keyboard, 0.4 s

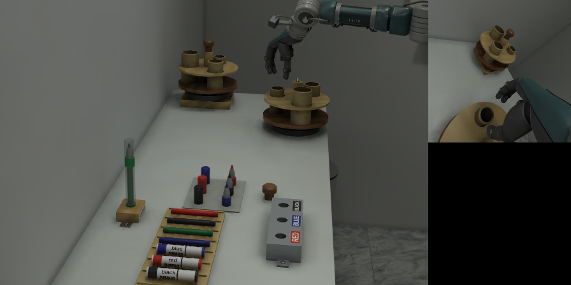R 199 558 2015, 0 100 -1, -50 1 87, 52, tips 14 13 125, 23 80 126, 7 80 126, -10 40 61, -22 40 55. Base. Camera 723, 1 36 93, 100 -2 0

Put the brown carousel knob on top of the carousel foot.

> d1 r13 ring 0 -1 2 little 0 -1 2
